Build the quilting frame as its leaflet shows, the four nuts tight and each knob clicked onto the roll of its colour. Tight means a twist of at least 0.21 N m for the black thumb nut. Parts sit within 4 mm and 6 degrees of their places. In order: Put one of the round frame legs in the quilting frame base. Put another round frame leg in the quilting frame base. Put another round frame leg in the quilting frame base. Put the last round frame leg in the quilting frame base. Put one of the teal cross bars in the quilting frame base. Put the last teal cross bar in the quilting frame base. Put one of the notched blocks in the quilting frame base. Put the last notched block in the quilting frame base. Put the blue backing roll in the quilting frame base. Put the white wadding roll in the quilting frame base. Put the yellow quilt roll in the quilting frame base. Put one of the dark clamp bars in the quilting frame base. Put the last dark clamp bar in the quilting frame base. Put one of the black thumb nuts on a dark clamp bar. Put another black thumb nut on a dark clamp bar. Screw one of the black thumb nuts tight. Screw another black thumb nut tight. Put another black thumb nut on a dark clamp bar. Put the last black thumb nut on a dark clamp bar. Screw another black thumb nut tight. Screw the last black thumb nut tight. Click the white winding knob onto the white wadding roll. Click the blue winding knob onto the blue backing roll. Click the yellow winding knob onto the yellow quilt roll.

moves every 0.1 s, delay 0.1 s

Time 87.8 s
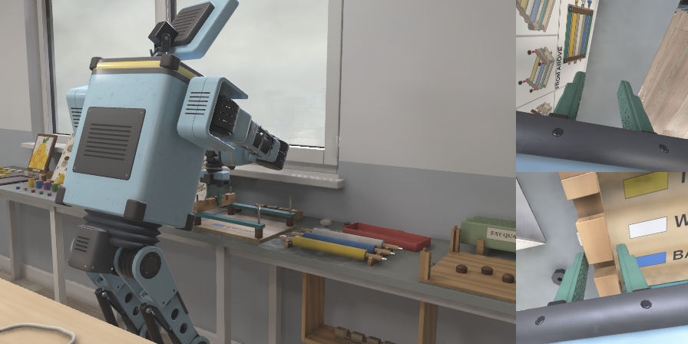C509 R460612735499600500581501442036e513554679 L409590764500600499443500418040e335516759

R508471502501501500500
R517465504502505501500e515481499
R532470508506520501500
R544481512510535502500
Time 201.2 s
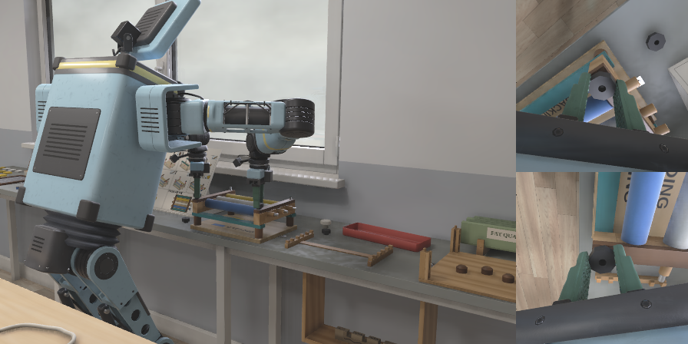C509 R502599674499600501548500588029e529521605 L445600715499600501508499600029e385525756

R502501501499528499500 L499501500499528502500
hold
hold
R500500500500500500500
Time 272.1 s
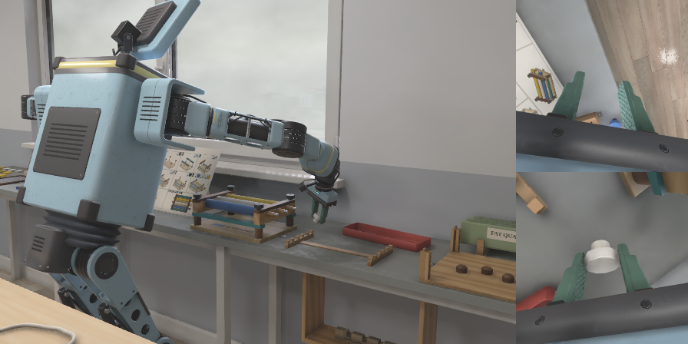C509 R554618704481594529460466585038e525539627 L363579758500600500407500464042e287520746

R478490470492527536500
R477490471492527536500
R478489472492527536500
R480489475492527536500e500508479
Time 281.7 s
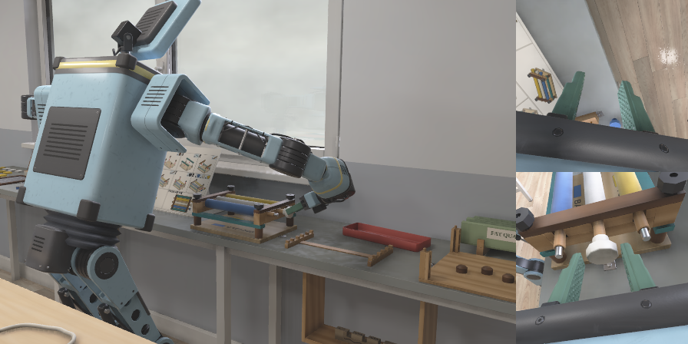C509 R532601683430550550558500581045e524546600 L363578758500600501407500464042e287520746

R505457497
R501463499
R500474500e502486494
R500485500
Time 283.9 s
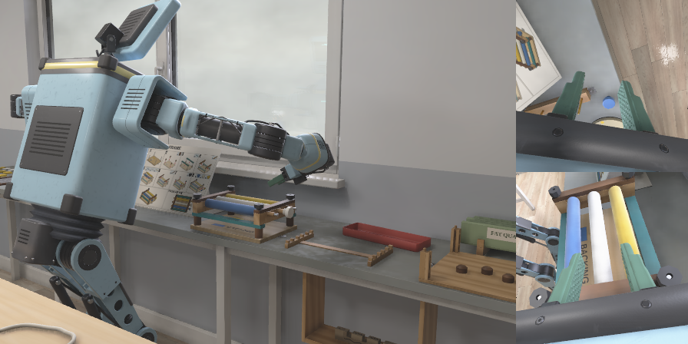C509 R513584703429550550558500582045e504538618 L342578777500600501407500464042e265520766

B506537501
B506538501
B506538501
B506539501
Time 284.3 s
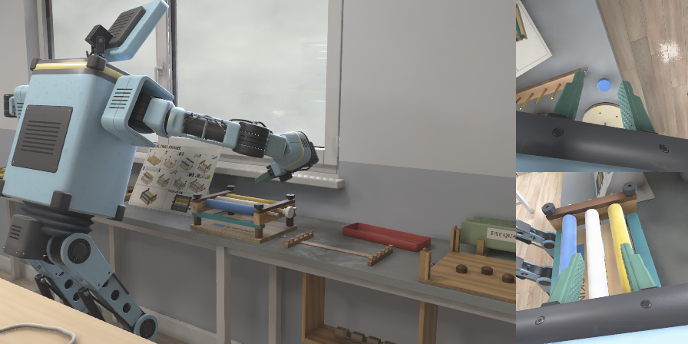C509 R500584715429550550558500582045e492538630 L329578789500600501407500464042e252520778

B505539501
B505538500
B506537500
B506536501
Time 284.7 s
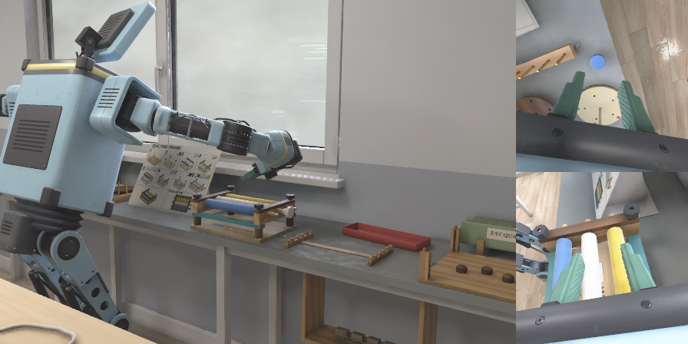C509 R488584727429550549557500582045e480538642 L317578801500600501407500464042e240520789

B505534501
B504532501
B504531501
B504529501
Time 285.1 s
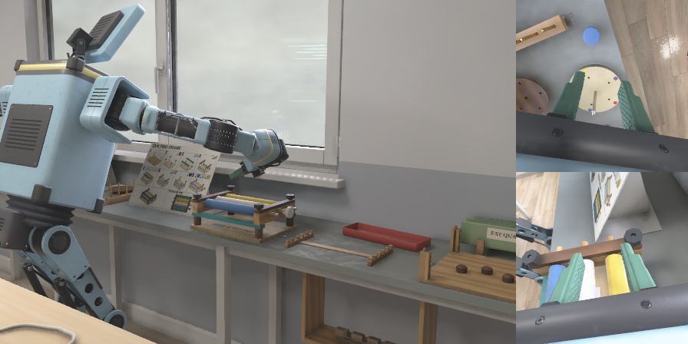C509 R477584738429550549557500582045e469538652 L305578811500600501407500463042e229520799

B504527501
B504524500
B504521500
B503518500
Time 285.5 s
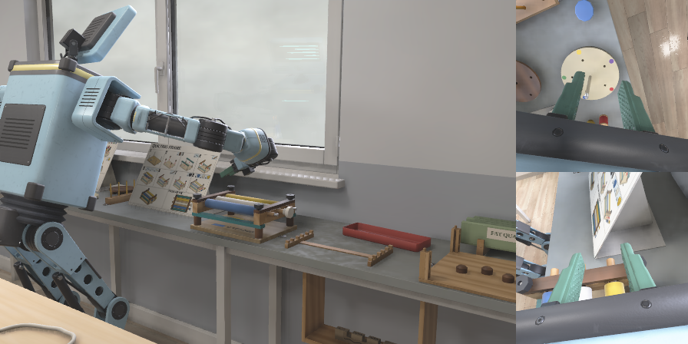C509 R469584745429550549557500582045e463538659 L297579818500600500407500463042e222520805

B502514501
B501511501
B501508500
B501505500
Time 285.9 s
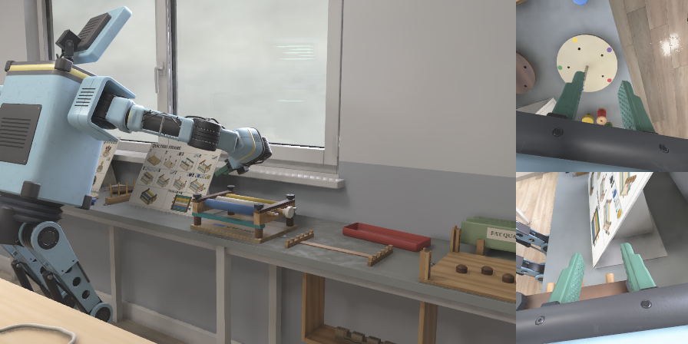C509 R464584750429550549557500582045e457538664 L292578823500600501407500463042e217520810

hold
hold
hold
hold
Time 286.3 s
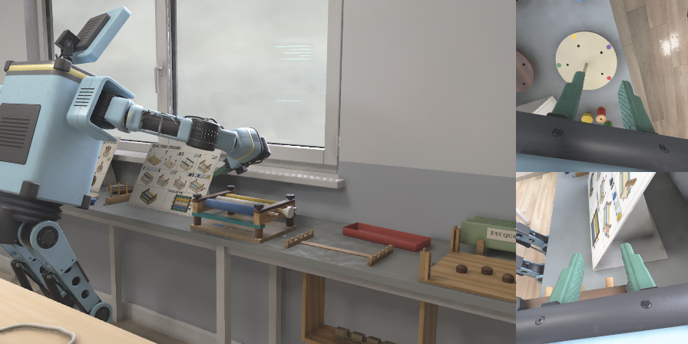C509 R463584751429550549557500582045e457538664 L292578824500600501407500463042e216520810

hold
R492502503502497497509
R482504506506494494500
R469506511509490491500
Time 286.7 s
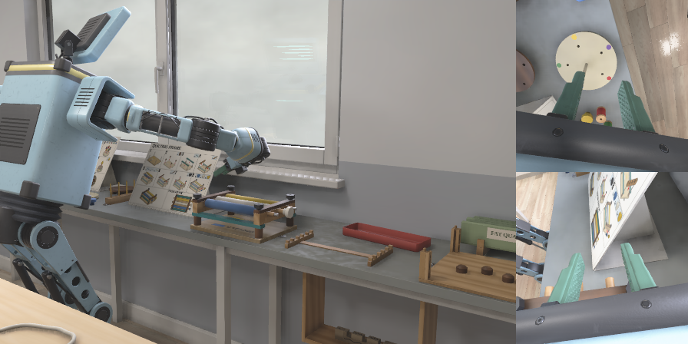C509 R461584752429551548554496584054e457539664 L292578824500600501407500463042e216520810

R459508515512487487500
R451510518515484484500
R446511520517482483500
R444512521518481482500e500506510
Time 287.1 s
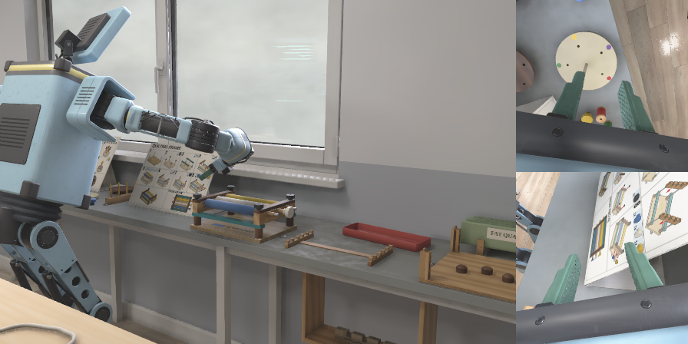C509 R442588759430557544532470590054e456541664 L292578824500600501407500463042e216520810

R444512521517481482500e501506514
R444511521517481482500e500509519
R444511521517481482500e499511523
R445511521517481482500e498511527
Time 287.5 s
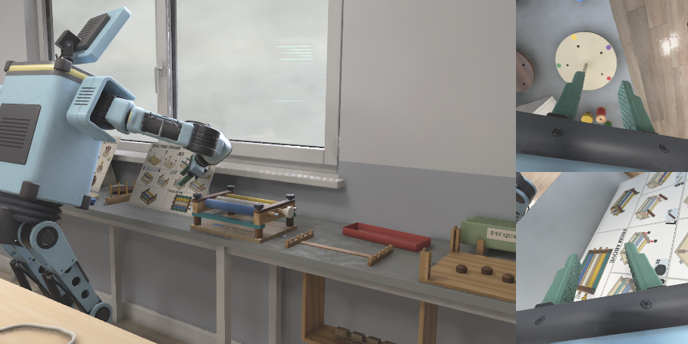C509 R420593767434564540498446584054e456544669 L292579824500600500407500463042e216520810

R445512521517481482500e496513532
R445511522518481482500e494513536
R445511522518481482500e492513540
R445511522517482482500e488514544
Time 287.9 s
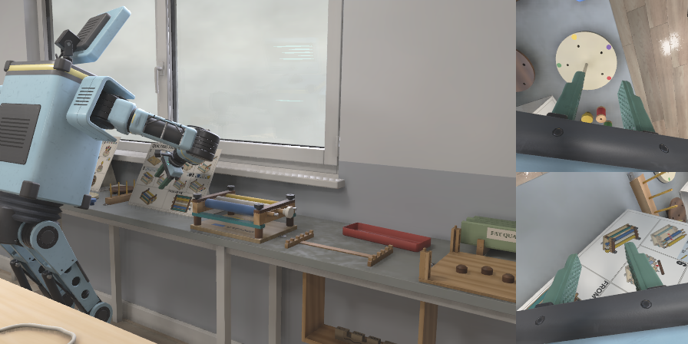C509 R392599778442571540454431556054e454551688 L292578824500600501407500463042e216520810

R445511523517482482500e484515546
R446511523517481482500e479515548
R446511523517481481500e474515548
R446510523518482481500e469514547
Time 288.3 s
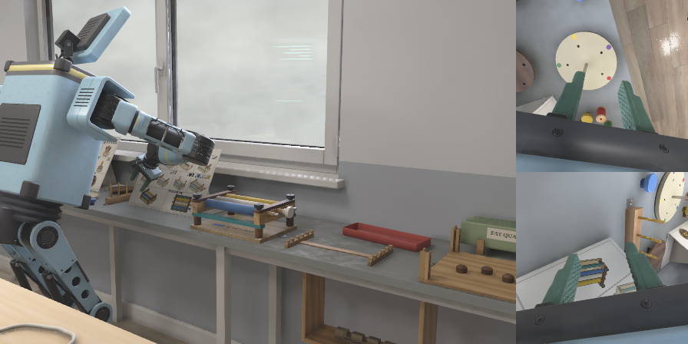C509 R367604788450575543424438521054e444557709 L292578824500600501407500463042e216520810

R445510523518482482500e465513546
R445510523518481482500e461511545
R445510524518481482500e457507543
R445510524517481481500e454503541
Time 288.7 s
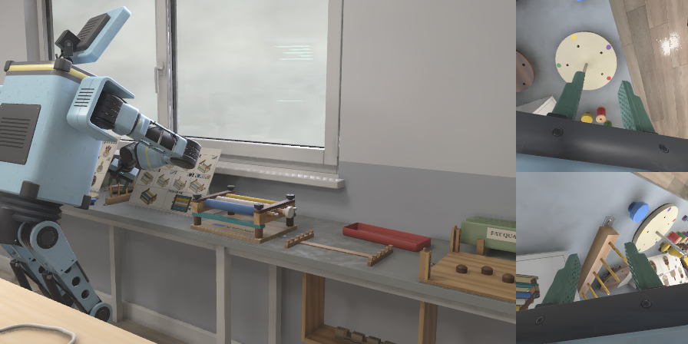C509 R342608798458575551410461482054e427562729 L292578824500600501407500463042e216520810

R446510523517482481500e452501537
R452512520516483483500e455501529
R461514517514485486500e461501521
R476516510508492492500e474504511
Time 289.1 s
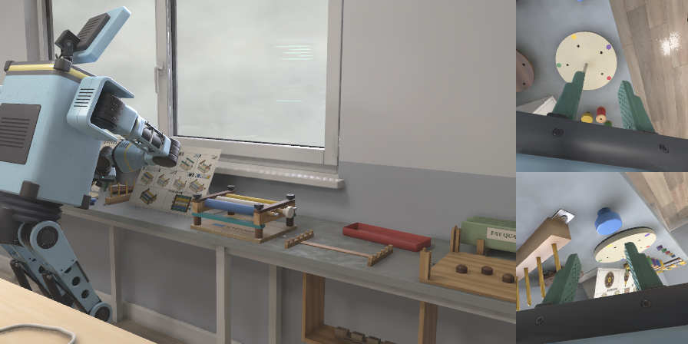C509 R322612806462572558412490454054e411562741 L292578824500600501407500463042e216520810

R490515505502498497500e486506502
R498510502e494505499
R500503500500500500500e499501499
hold
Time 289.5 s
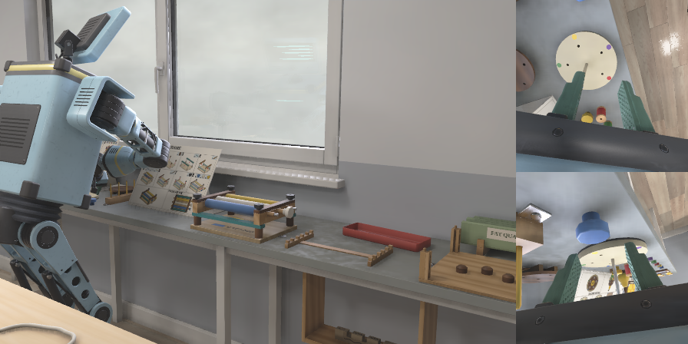C509 R314618809463571560415500447054e403564744 L292578824500600501407500463042e216520810

hold
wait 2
R502506502500502500500
R504512503500503500500
R503515502500502501500
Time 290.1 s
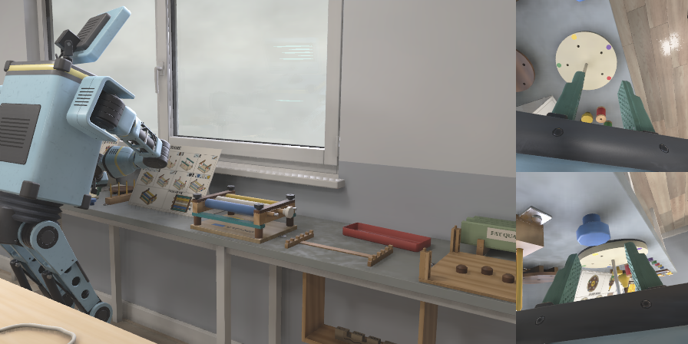C509 R315619810464571561414500448054e403564743 L292578824500600501407500463042e216520810

R502515501
R501515500500501500500
R500511500
R500506500
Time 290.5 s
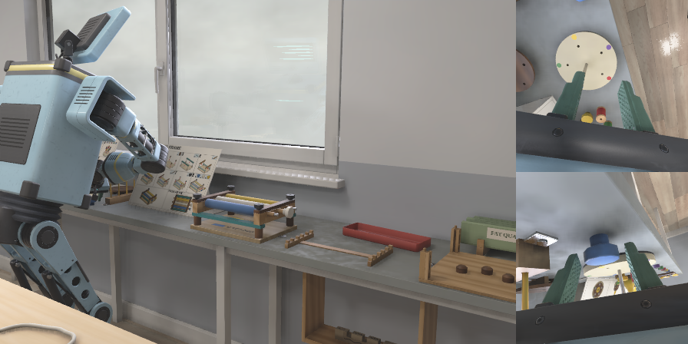C509 R316626810465571561413500450054e401569741 L292578824500600501407500463042e216520810

hold
hold
R500500500500500500460
R500500500500500500460
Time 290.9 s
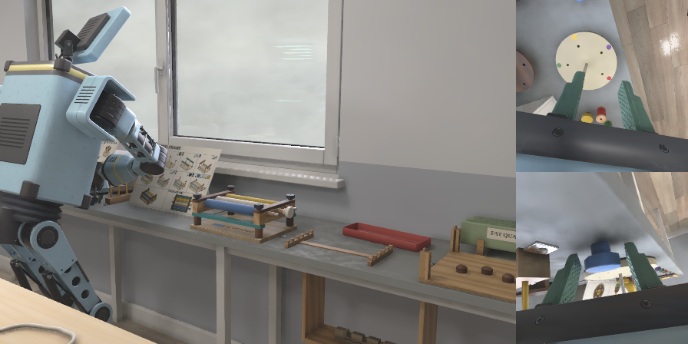C509 R316627810465571561413500450047e401569740 L292578824500600501407500463042e216520810

R500500500500500500460
R500500500500500500490
R500500500500500500490
R500500500500500500490
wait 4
R500492500
R500482500e505489507
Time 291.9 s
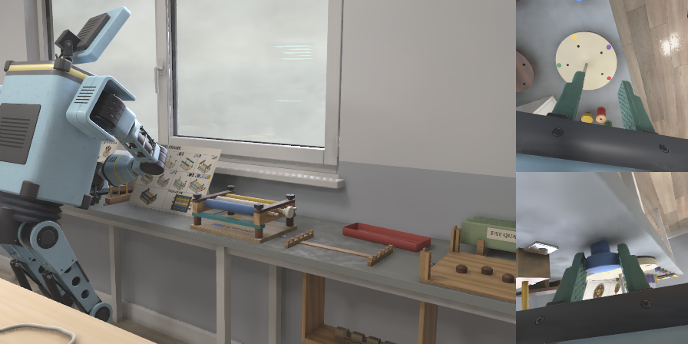C509 R316626810465571561413500450038e401569741 L292578824500600501407500463042e216520810

R500469500e508482510
R500460500e509479510
R500457500e508478510
R499460500e506479510
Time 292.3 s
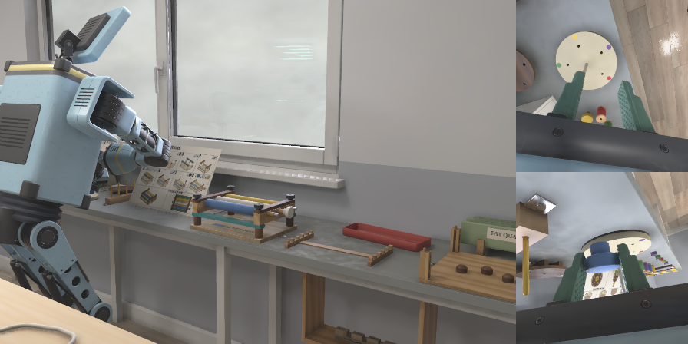C509 R316610810465571561413500450038e405560745 L292578824500600501407500463042e216520810

R499469500
R500480500
R500491500
R500497501
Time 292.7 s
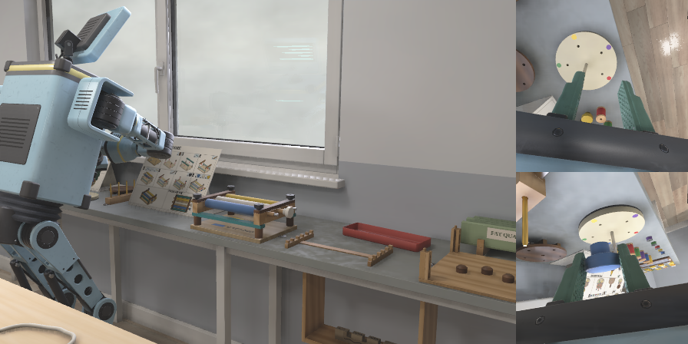C509 R316600810465571561413500450038e406555747 L292578824500600501407500463042e216520810

hold
hold
hold
B500497500
B500492500
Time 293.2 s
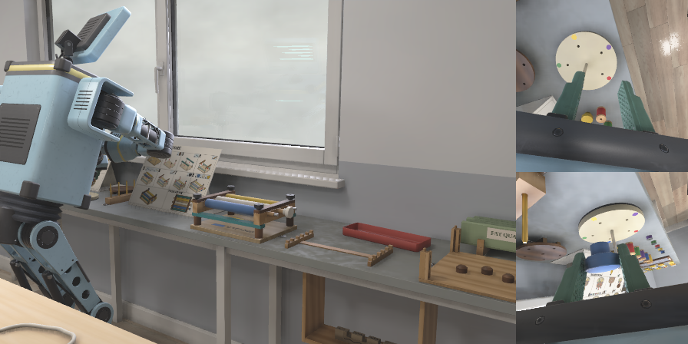C509 R316600810465571561413500450038e407555747 L292579824500600501407500463042e217520810

R501500499 B500487500
B500482500
B500477499
B500473499
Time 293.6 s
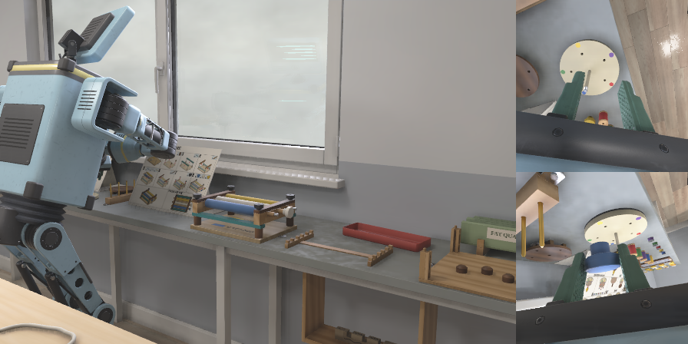C509 R322600806465571561413500450038e413555742 L298579819500600500407500463042e223520806

B500470500
B500467500
B500466499
B500465499
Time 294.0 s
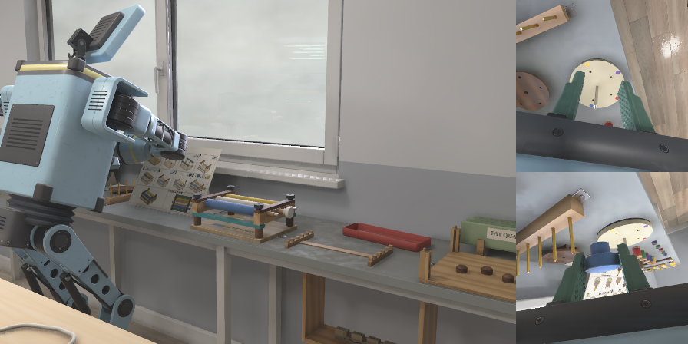C509 R334600797465571561413500451038e425555734 L310578811500600501407500463042e235520798

B500464500
B500465500
B500466499
B500468499
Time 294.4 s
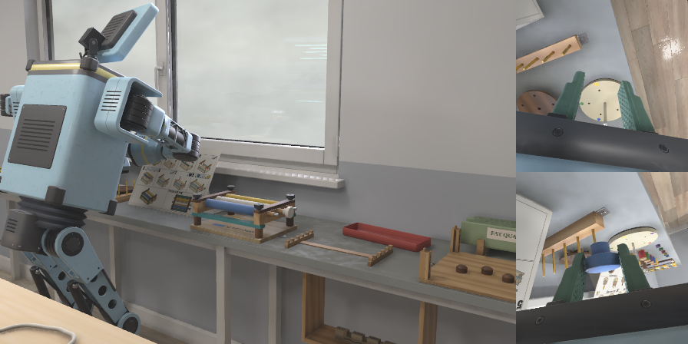C509 R347600788465571562413500451038e437555725 L323578802500600501407500463042e248520789

B500471500
B500475500
B500480500
B500484500
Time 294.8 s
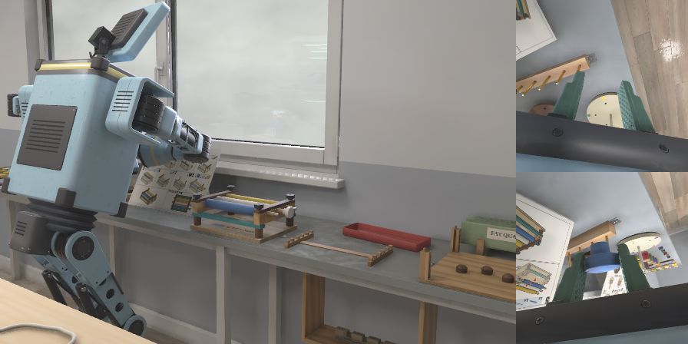C509 R357600782465570562413500451038e447555718 L333578795500600501407500463042e257520783

B500489500
B500494500
hold
hold
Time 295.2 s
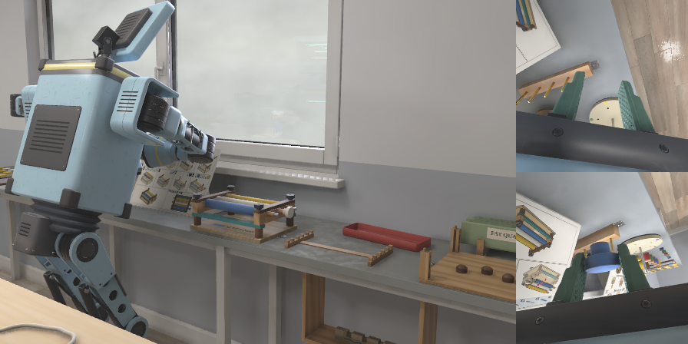C509 R359600780465570562413500451038e449555717 L335578794500600501407500463042e260520781

hold
hold
hold
hold
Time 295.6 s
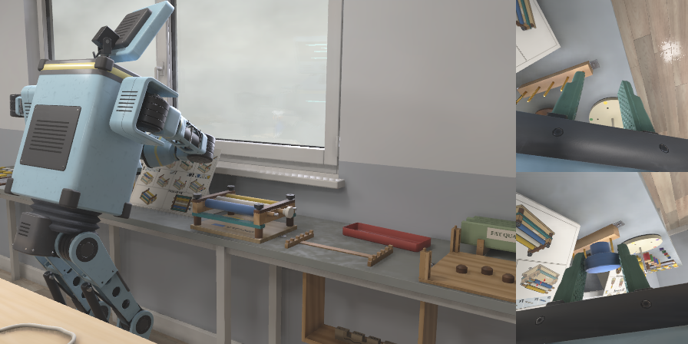C509 R359600780465571562413500451038e449555717 L335578794500600501407500463042e259520781

hold
R500491500499501501500
R502480499499502501500
R509469494497504503500
R517464488495507505500e519485498
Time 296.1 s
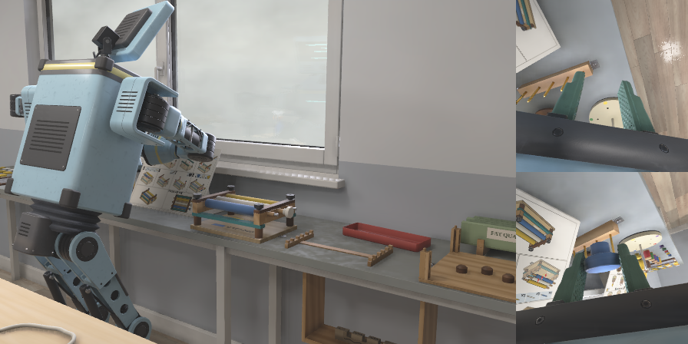C509 R360594780465571561412498453038e452552717 L335578794500600501407500463042e259520781

R532471479491512509500e531491487
R545483471487517512500e540503474
R553493466486519513500e544510464
R554500464487518513500e545510458
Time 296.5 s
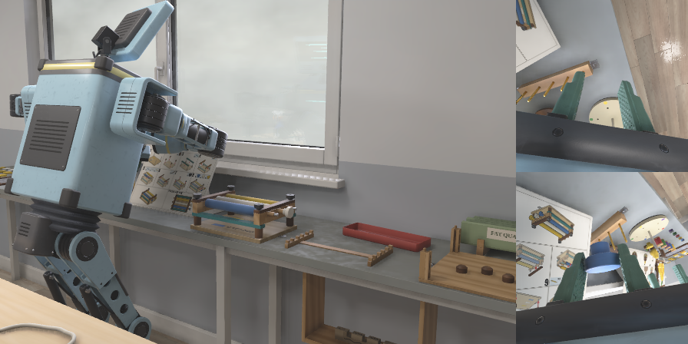C509 R373583771466574558407482469038e463551711 L335578794500600501407500463042e259520781

R553502465487517513500e543508453
R553502465487517513500e540505448
R553501464487517512500e538500444
R553502464487517512500e534497440
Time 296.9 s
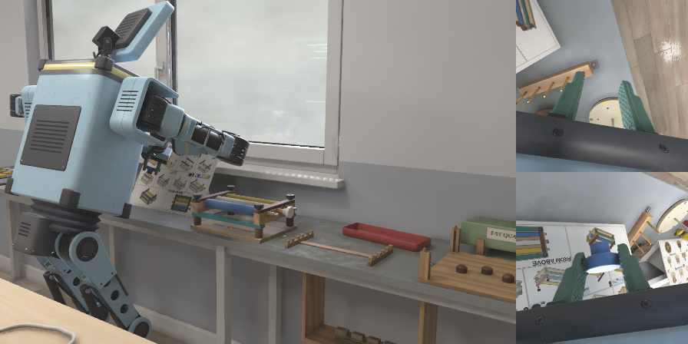C509 R399583754466579551409458504038e486554685 L335578794500600501407500463042e259520781

R553502464487518513500e530492435
R553501464487518513500
R553501465487517512500
R553501465487517512500
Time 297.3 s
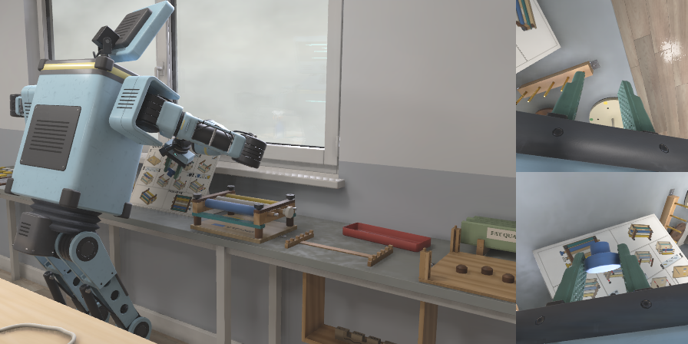C509 R420583740464581546421447532038e495551663 L335578794500600501407500463042e259520781

R552501465487517513500
R552500465487517513500
R552500465487517512500
R552500466488517512500
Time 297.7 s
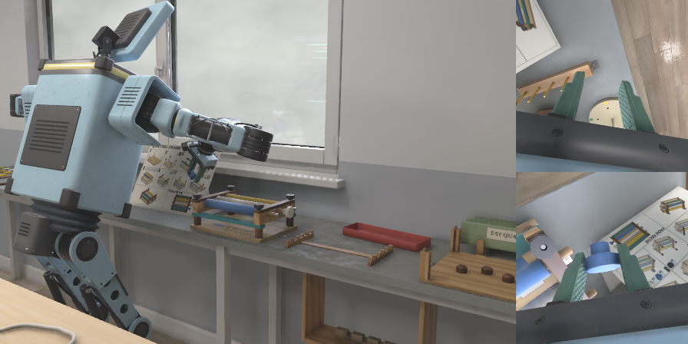C509 R446584723459582540448443564038e498538627 L335578794500600501407500463042e259520781

R552500466488516512500
R552500465487516512500
R551500465487517512500
R551500466487517513500
